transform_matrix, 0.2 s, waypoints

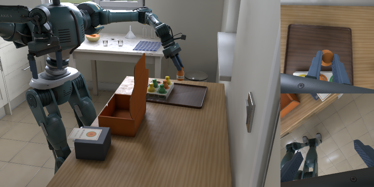R 336 -357 1139, 0 0 -100, 0 -100 0, 110. L 599 269 1013, 51 3 -86, 7 -100 0, 21. Base. Camera 1224 -1067 1536, -50 76 -42, 84 54 -1
right matrix: 1.000 0.000 0.000 0.336 0.000 -1.000 0.001 -0.357 0.000 -0.001 -1.000 1.139; gripper: 0.110
left matrix: 0.856 0.074 0.512 0.599 0.066 -0.997 0.034 0.269 0.513 0.004 -0.859 1.013; gripper: 0.021
base: 0.000 0.000 0.000

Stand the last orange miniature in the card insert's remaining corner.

right matrix: 1.000 0.000 0.000 0.336 0.000 -1.000 0.000 -0.357 0.000 0.000 -1.000 1.139
left matrix: 0.859 0.074 0.507 0.546 0.067 -0.997 0.034 0.278 0.508 0.005 -0.861 1.012; gripper: 0.017
